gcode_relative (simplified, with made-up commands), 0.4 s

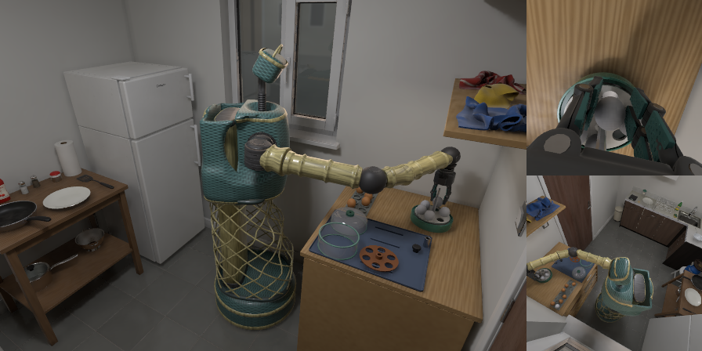R 974 -74 109, 4 -2 -100, 84 -53 5, 43. Base. Camera 319 -1563 956, -15 87 -47, 99 17 0

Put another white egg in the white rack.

G91 G1 X-0.7 Y0.1 Z-24.0 A0.0 B0.0 C0.0 S53.9
